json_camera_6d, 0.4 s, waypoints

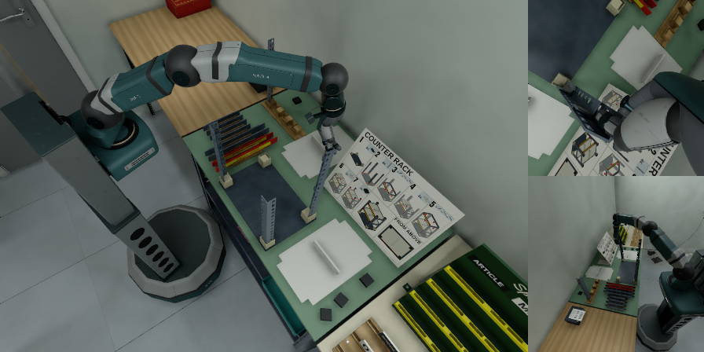R 212 -73 891, 41 86 30, -20 -23 95, 0, tips 37 58 115, 21 43 117, 5 41 112. Base. Camera 1908, 0 -54 -84
{"arm": {"position": [0.212, -0.073, 0.891], "rotation": [-0.890, 0.449, -0.077, -0.200, -0.233, 0.952], "gripper": 0.000, "thumb": [0.037, 0.058, 0.115], "index": [0.021, 0.043, 0.117], "middle": [0.005, 0.041, 0.112]}, "base": [0.000, 0.000, 0.000]}

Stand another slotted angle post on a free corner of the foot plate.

{"arm": {"position": [0.208, -0.065, 0.886], "rotation": [-0.887, 0.454, -0.081, -0.206, -0.232, 0.951], "gripper": 0.000, "thumb": [0.017, 0.066, 0.111], "index": [0.020, 0.039, 0.113], "middle": [0.005, 0.041, 0.112]}, "base": [0.000, 0.000, 0.000]}
